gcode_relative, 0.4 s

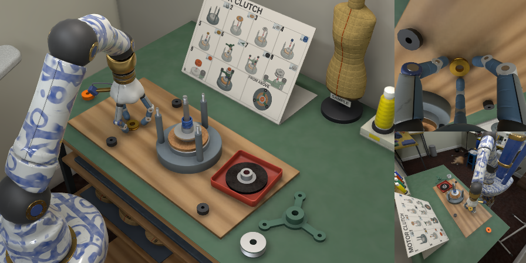R 478 182 827, 0 0 -100, 96 30 0, 48, tips 0 -32 146, 28 16 146, -27 16 146. Base. Camera -227 -881 1872, 50 56 -66, 71 -70 -5

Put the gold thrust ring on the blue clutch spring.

G91 G1 X-0.5 Y-0.5 Z-4.6 A0.0 B0.0 C0.0 S42.3
M100 (thumb) 0.0 4.5 0.0
M100 (index) -3.6 -2.1 -0.2
M100 (middle) 4.1 -2.2 0.0
